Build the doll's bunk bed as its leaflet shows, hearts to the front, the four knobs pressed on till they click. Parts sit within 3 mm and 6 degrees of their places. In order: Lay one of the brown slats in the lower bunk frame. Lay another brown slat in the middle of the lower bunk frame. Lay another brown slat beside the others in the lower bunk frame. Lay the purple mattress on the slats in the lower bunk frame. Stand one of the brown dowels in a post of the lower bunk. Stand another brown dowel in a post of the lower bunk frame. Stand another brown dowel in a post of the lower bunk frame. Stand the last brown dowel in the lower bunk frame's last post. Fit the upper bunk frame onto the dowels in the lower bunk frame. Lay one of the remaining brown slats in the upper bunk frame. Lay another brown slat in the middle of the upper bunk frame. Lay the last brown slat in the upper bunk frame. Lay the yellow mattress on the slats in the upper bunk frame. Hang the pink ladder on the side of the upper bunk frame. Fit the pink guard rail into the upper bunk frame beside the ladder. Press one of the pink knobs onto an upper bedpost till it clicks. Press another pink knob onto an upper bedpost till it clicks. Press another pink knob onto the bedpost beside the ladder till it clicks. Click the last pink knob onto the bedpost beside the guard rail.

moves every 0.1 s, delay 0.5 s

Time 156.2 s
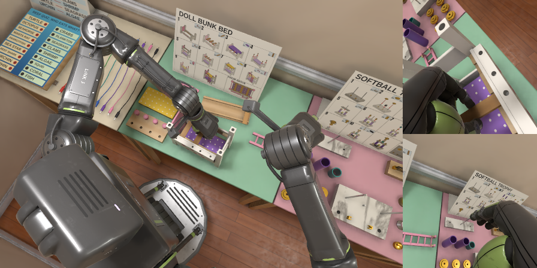C572 R553657299500600500575500566096t515488623i521606624m504606625r487607622l472604602e560636215 L499730324481597512414478546007t515467624i515437625m507454563r490458556l478458551e429650369

hold
hold
Lt501491498i501508498r499499500
Lt500496499i500503499r500499500
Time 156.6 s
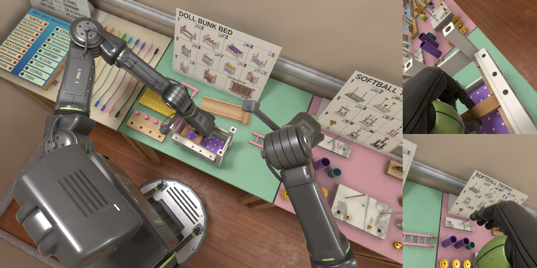C572 R552657299500600500575500566096t515488623i521606624m504606625r487607622l472604602e560636215 L499731325498600503412497547007t515468624i516437625m507454563r490458556l478458551e419655371

Lt500501500i500499500r500501500
Lt500503500i500497500r500501500
hold
hold
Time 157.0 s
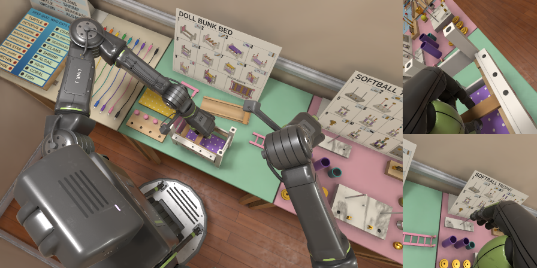C572 R553657299500600500575500566096t515488623i521606624m504606625r487607622l472604602e560636215 L499731325497600503412496547007t515468624i515437625m507454563r490458556l478458551e419655371

Lt500503500m500501503r500500502l500501502
Lm500502507r500501504l500501503
Li500499500m500502507l501503504
Lt500502500m500502505r500501506l501501505
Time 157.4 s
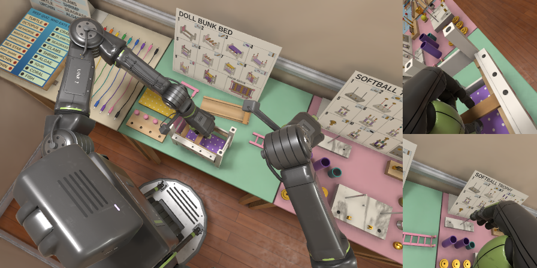C572 R553657299500600500575500566096t515488623i521606624m504606625r487607622l472604602e560636215 L499731325497600503412496547011t515470624i515435625m507454563r490458556l478458551e419655371

Lm499501504
Lm499500502r500500504l500500503
L499493499m500500502r500500502
L500485499m500499502r500500502l500500502
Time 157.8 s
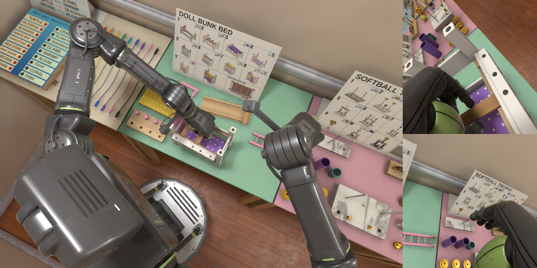C572 R553657299500600500575500566096t515488623i521606624m504606625r487607622l472604602e560636215 L499731325497600503412496547013t515473624i515434625m507457569r490459560l478460554e419655371

L503476501500499500500e499485498
L507471504
L513474510500498500500m500499501
L520481516500498499500i500499500
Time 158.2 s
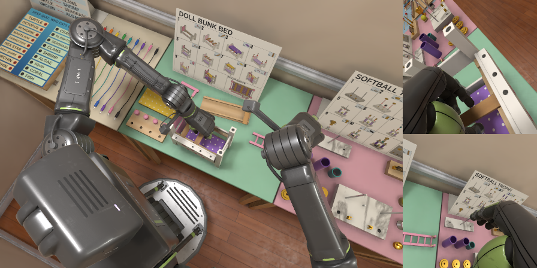C572 R553657299500600500575500566096t515488623i521606624m504606625r487607622l472604602e560636215 L499730325497600503412496547014t515474624i515433625m506458572r490460565l478461558e418655371

L527492522500498499500t500496500i500503500m500500499r500500499l501500499
L533500527499497500500t500499500i500499500m500500501r499500500l501500500
L536507530499496500500t500501500m500500501r500500501e526507498
L536512530500496499500r500500501
